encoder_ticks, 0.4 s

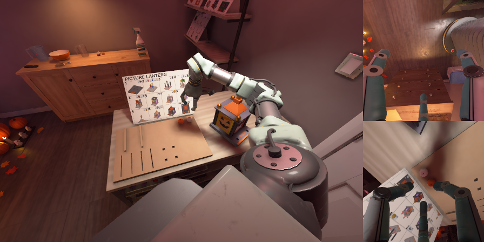R joints 57 65 -47 96 -150 119 71, 495 -471 178, 15 -7 -99, -2 100 -8, 48, tips 0 -32 146, 28 16 146, -28 16 146. L joints 55 95 -41 116 -126 126 -111, 308 502 277, 0 0 -100, 0 -100 0, 142, tips 0 82 147, 71 -41 147, -71 -41 147. Torso joints 406. Base. Head -40 46. Camera 86 -52 643, 53 -45 -72, -65 -76 0
2695,2792,1513,3144,339,3406,2859,48,0,-32,146,28,16,146,-28,16,146,2672,3128,1580,3368,617,3484,781,142,0,82,147,71,-41,147,-71,-41,147,406,0,0,2048,1591,2569

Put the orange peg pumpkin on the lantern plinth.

2646,2703,1438,3100,320,3220,2962,48,0,-32,146,27,16,146,-28,16,146,2673,3129,1581,3369,617,3484,781,142,0,82,147,71,-41,147,-71,-41,147,406,0,0,2048,1591,2569
